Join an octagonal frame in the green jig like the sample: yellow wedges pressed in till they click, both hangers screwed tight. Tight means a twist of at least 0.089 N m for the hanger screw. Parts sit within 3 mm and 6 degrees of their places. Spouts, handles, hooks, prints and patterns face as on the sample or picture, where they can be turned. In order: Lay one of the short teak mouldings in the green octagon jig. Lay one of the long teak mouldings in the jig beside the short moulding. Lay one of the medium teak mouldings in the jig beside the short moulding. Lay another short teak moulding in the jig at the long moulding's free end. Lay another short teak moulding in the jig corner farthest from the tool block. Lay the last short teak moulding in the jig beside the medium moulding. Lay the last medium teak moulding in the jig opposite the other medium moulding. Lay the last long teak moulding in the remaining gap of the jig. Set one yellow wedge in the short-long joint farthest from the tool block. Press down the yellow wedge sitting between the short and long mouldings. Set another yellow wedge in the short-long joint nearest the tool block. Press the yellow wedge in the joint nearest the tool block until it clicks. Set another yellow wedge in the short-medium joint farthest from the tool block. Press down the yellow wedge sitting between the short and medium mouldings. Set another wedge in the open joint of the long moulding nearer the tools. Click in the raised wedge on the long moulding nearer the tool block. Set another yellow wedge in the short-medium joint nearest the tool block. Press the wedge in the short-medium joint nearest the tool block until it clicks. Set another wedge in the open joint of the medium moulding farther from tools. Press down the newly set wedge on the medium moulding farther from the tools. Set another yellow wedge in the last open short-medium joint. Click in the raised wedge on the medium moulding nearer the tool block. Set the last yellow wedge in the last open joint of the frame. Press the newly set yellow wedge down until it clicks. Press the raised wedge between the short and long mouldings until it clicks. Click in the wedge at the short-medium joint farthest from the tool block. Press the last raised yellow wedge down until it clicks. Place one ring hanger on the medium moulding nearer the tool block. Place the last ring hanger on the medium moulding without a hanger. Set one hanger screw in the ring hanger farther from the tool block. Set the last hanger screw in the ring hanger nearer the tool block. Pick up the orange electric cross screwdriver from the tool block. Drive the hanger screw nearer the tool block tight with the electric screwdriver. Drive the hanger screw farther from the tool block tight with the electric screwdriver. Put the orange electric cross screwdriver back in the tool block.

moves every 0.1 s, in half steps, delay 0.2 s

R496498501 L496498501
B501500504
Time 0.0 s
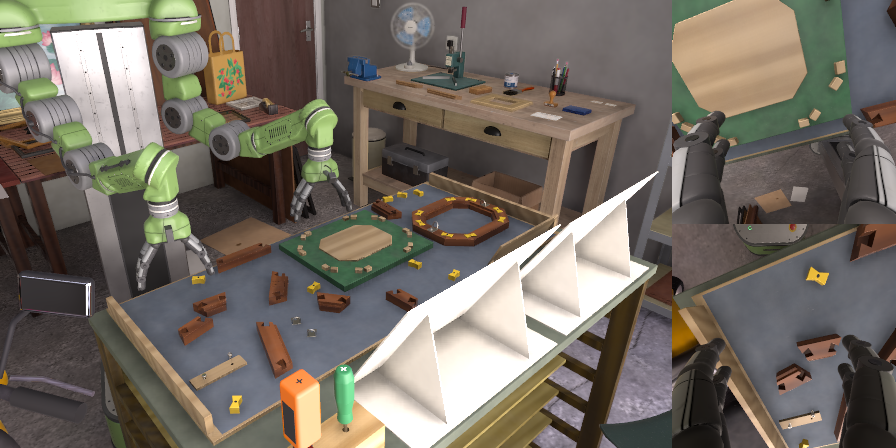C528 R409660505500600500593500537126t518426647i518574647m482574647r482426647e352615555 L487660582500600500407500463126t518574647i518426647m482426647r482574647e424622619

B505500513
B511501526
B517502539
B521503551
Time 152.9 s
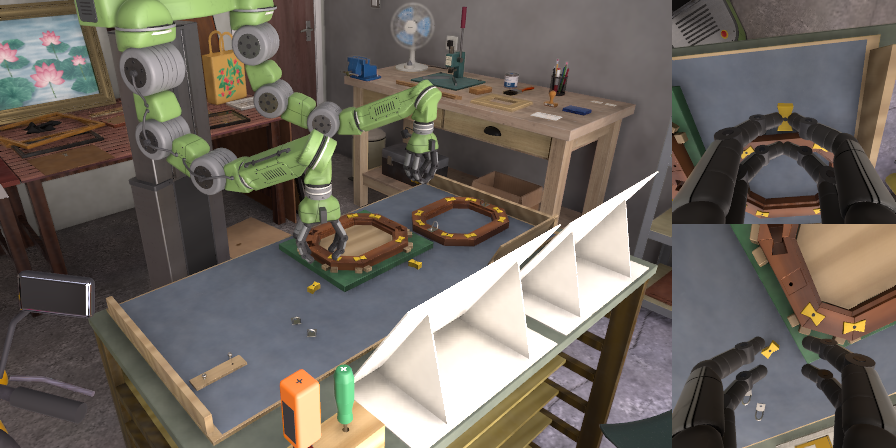C528 R487663528501600500599499511041t519472647i518528647m482529646r482471646e423624565 L561662635500600500585500553004t519511646i518491646m482495644r482505644e489620656

R476534467500574500500 L457498373498516501500e489482445
R483546478500550500500 L457498375500516500500
R489540489500526500500 L455498375498516501500
R493528496500512500500 L456498379498516501500
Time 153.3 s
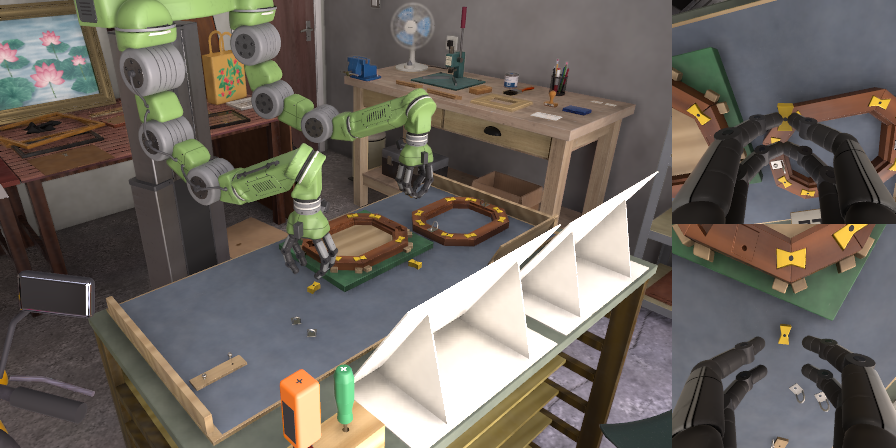C528 R482668520500600500587500451041t519472647i518528647m482529646r482471646e421629561 L553662608500600500590500544004t519511646i518491646m482495644r482505644e487619645

L460498391498514501500
R499504502 L466500406498512501500t500481490i500528484m500523487r500477486
L475504430498508499500
R499498502 L483512453498506499500
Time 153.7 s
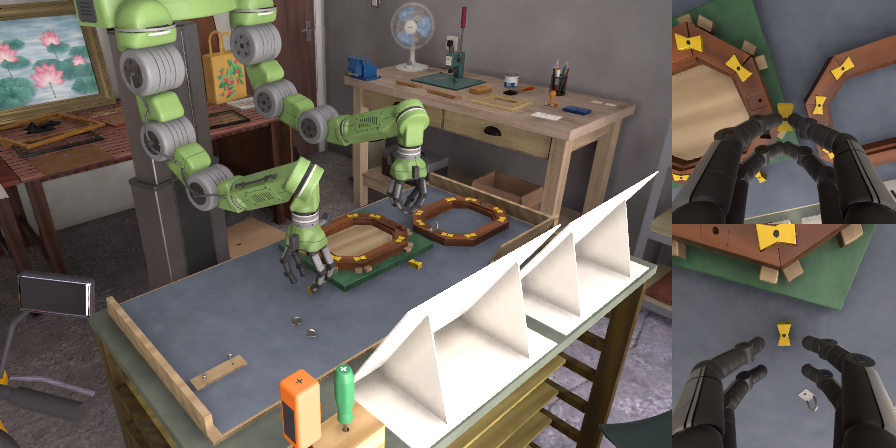C528 R481674518500600500583500444041t519472647i518528647m482529646r482471646e420633561 L544662584500600500594500534004t519511646i518491646m482495644r482505644e485616633

L492518477
L496516493
L499510502
hold
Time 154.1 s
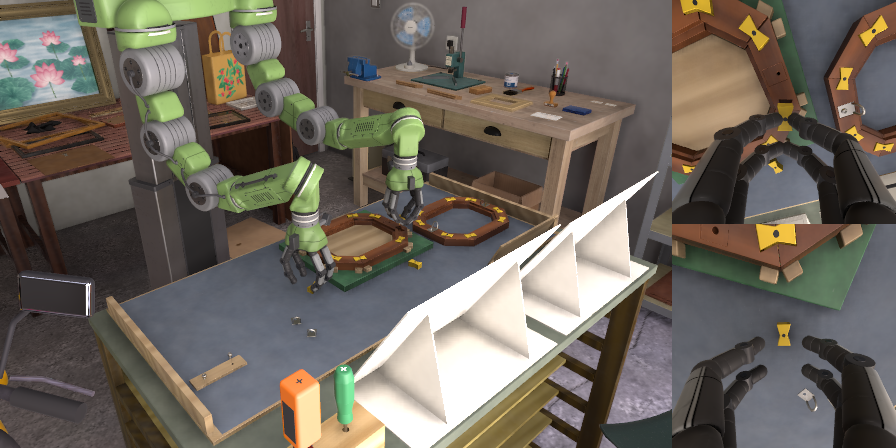C528 R481674518500600500583500444041t519472647i518528647m482529646r482471646e420633561 L541665575500600500595500531004t519511646i518491646m482495644r482505644e485615627

L499500502
hold
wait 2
R499498502 L499498504
R499498504
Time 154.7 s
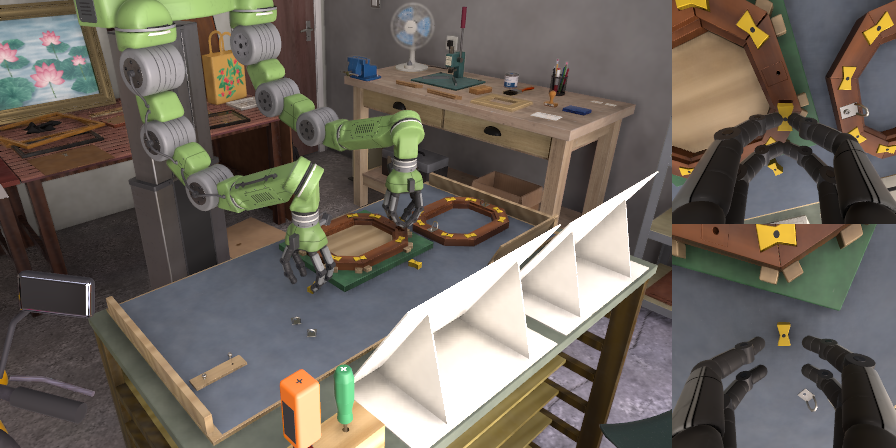C528 R481674518500600500583500444041t519472647i518528647m482529646r482471646e420633561 L542666575500600499595500531004t519511646i518491646m482495644r482505644e485616627

L499498504
hold
hold
hold
hold
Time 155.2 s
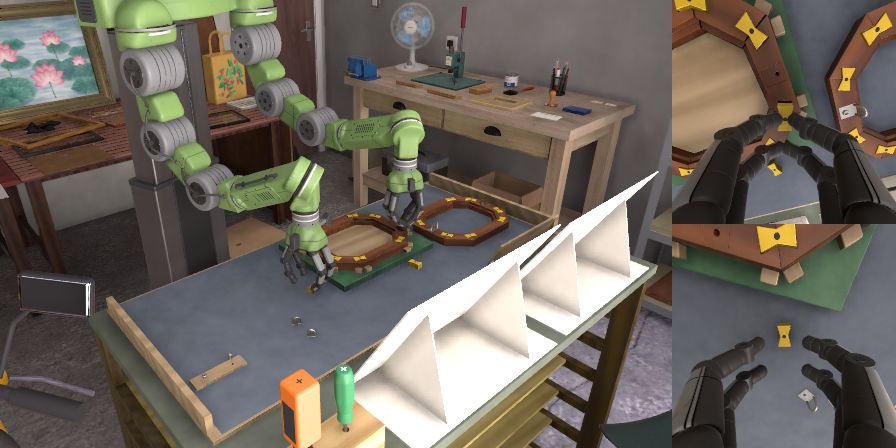C528 R481674519500600500583500444041t519472647i518528647m482529646r482471646e420633561 L542666576500600499595500531004t519511646i518491646m482495644r482505644e485616627

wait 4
L499508502
L498518501
L500516500
L500508500
L498504501
L498502501
